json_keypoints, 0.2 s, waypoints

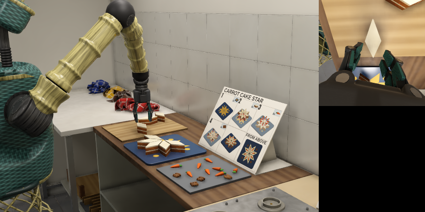R 690 67 95, 0 0 -100, 93 -36 0, 58. Base. Camera -271 -1744 677, 49 84 -25, 86 -51 -4
{"arm": {"points": [689.7, 67.5, 215.0, 653.7, 80.9, 94.9, 726.3, 53.1, 95.1]}, "base": [0.0, 0.0, 0.000]}

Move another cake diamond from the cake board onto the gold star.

{"arm": {"points": [698.8, 101.5, 212.4, 663.9, 117.4, 92.1, 735.2, 85.1, 92.7]}, "base": [0.1, 0.0, 0.000]}
